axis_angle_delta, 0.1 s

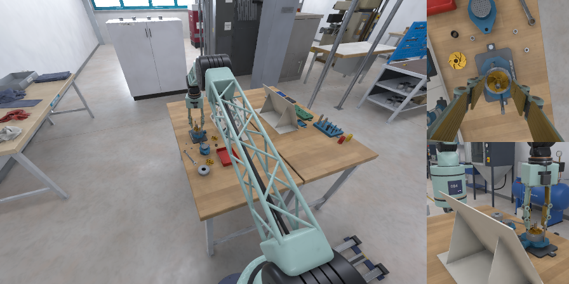R 1081 -48 115, 0 0 -100, 35 94 0, 64. Camera 58 182 858, 70 -25 -66, -34 -94 0

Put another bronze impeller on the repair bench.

position: 0.0 0.0 -1.4; rotation: -0.02 -1.00 -0.08 0.1
